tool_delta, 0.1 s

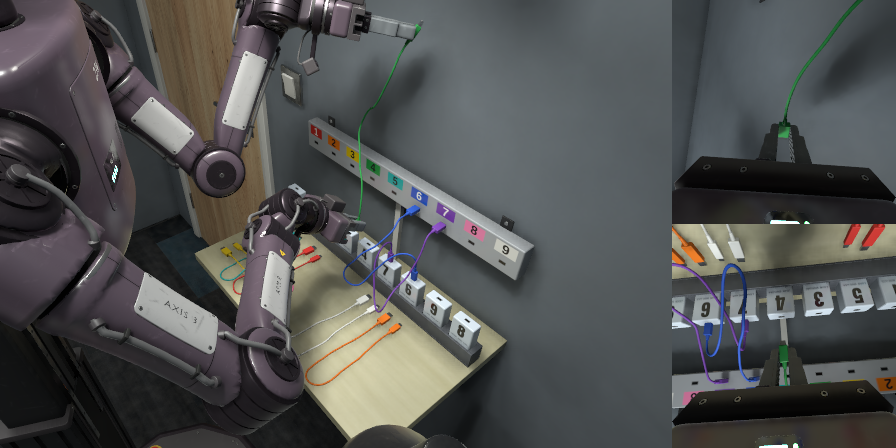R 42 622 759, 65 56 52, -63 0 78, 11. L 115 244 790, 98 18 -9, 6 17 98, 15. Base. Camera 796, 0 63 77, 100 0 0

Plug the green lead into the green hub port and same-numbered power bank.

R502501507500498500489 L504506495502505504485 B500500500
